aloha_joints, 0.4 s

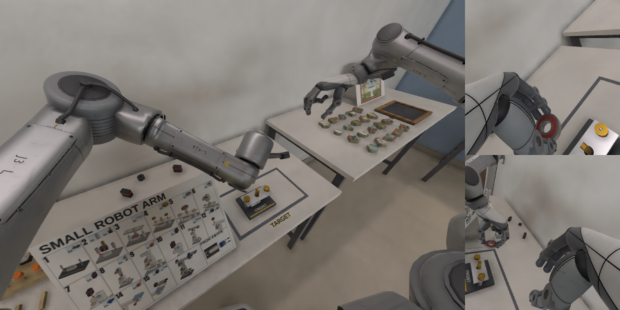R joints 67 84 -49 80 136 -78 -43, 621 -433 351, -10 26 -96, 50 85 18, 38, tips 14 23 134, 25 78 135, 7 77 136, -11 43 72. L joints 101 18 -99 111 51 -77 125, 550 -171 179, 3 -7 -100, -100 4 -4, 38, tips 13 -18 134, 26 -71 136, 6 -72 135, -11 -47 60. Torso joints 671. Base. Camera 138 -20 637, 74 -15 -66, -20 -98 0
[1.756, 0.308, -1.724, 1.941, 0.896, -1.345, 2.174, 0.36, 0.013, -0.018, 0.134, 0.026, -0.071, 0.136, 0.006, -0.072, 0.135, -0.011, -0.047, 0.060, 1.170, 1.469, -0.860, 1.401, 2.379, -1.363, -0.749, 0.37, 0.014, 0.023, 0.134, 0.025, 0.078, 0.135, 0.007, 0.077, 0.136, -0.011, 0.043, 0.072, 0.671, 0.000, 0.000, 0.000]

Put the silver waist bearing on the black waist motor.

[1.719, 0.185, -1.758, 1.887, 0.857, -1.377, 2.255, 0.22, 0.013, -0.034, 0.132, 0.025, -0.062, 0.133, 0.007, -0.068, 0.134, -0.011, -0.047, 0.060, 1.177, 1.469, -0.859, 1.400, 2.378, -1.367, -0.742, 0.36, 0.014, 0.023, 0.134, 0.025, 0.078, 0.135, 0.007, 0.078, 0.136, -0.011, 0.043, 0.071, 0.667, 0.000, 0.000, 0.000]
